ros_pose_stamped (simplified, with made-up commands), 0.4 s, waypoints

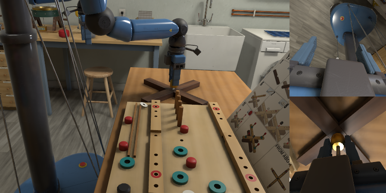R 460 -186 63, 1 0 -100, 17 98 0, 33. L 165 205 176, 0 0 -100, 0 -100 0, 94. Base. Camera -48 -1035 438, 36 83 -42, 92 -39 3
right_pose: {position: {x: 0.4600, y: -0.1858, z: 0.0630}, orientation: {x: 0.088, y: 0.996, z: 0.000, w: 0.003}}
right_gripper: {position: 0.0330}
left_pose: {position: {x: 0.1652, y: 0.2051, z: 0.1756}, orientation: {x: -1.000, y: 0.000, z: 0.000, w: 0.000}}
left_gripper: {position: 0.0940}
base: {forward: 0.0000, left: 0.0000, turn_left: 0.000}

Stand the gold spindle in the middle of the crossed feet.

right_pose: {position: {x: 0.4598, y: -0.1858, z: 0.0540}, orientation: {x: 0.087, y: 0.996, z: -0.002, w: 0.004}}
right_gripper: {position: 0.0231}
left_pose: {position: {x: 0.1654, y: 0.2050, z: 0.1755}, orientation: {x: -1.000, y: 0.000, z: 0.000, w: 0.000}}
base: {forward: -0.0001, left: -0.0005, turn_left: 0.000}
